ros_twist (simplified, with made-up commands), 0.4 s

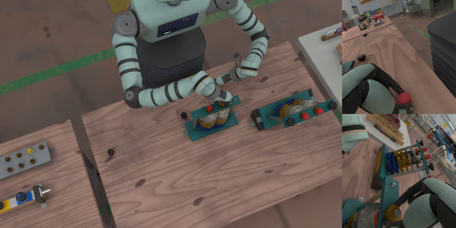R 543 36 201, 0 1 -100, 49 87 0, 19, tips 14 17 104, 13 60 105, 5 37 53. L 352 114 14, -43 -8 -90, -17 98 0, 8, tips 13 -25 104, 13 -54 105, 6 -37 61. Base. Camera 1036 -366 1525, -37 13 -92, 37 93 -1

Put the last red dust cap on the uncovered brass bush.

right_twist: {linear: {x: 0.000, y: 0.000, z: 0.000}, angular: {x: 0.00, y: 0.00, z: 0.00}}
right_gripper: {position: 0.029}
right_thumb: {thumb_x: -0.003, thumb_y: -0.011, thumb_z: 0.000}
right_index: {index_x: 0.000, index_y: 0.024, index_z: 0.000}
right_middle: {middle_x: 0.000, middle_y: -0.002, middle_z: 0.017}
left_twist: {linear: {x: 0.000, y: 0.000, z: 0.000}, angular: {x: 0.00, y: 0.00, z: 0.00}}
left_gripper: {position: 0.000}
left_thumb: {thumb_x: 0.000, thumb_y: -0.005, thumb_z: -0.001}
left_index: {index_x: 0.002, index_y: 0.006, index_z: -0.001}
left_middle: {middle_x: 0.000, middle_y: 0.000, middle_z: -0.007}
cmd_vel: {linear: {x: 0.000, y: 0.000}, angular: {z: 0.000}}
